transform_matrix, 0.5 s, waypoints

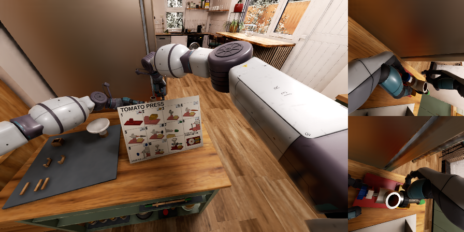R 906 -44 150, -48 -4 -88, 80 -44 -42, 0, tips 44 96 117, 41 136 150, 8 50 80. L 892 94 140, -9 -99 -13, -72 -3 70, 25, tips 21 -30 153, 21 -96 155, 9 -54 92. Base. Head -10 41. Camera 215 -14 594, 75 -13 -65, -17 -99 0
right matrix: 0.368 0.796 -0.482 0.906 0.897 -0.441 -0.043 -0.044 -0.247 -0.416 -0.875 0.150; gripper: 0.000; thumb: 0.044 0.096 0.117; index: 0.041 0.136 0.150; middle: 0.008 0.050 0.080
left matrix: 0.691 -0.718 -0.089 0.892 -0.158 -0.029 -0.987 0.094 0.706 0.696 -0.134 0.140; gripper: 0.025; thumb: 0.021 -0.030 0.153; index: 0.021 -0.096 0.155; middle: 0.009 -0.054 0.092
base: 0.000 0.000 0.000
head: -0.167 0.714

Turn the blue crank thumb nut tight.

right matrix: 0.367 0.795 -0.482 0.906 0.897 -0.441 -0.043 -0.044 -0.247 -0.416 -0.875 0.149; middle: 0.007 0.050 0.080
left matrix: 0.687 -0.722 -0.090 0.918 -0.157 -0.027 -0.987 0.094 0.710 0.692 -0.132 0.116; gripper: 0.020; thumb: 0.021 -0.029 0.153; index: 0.023 -0.086 0.155; middle: 0.009 -0.053 0.092
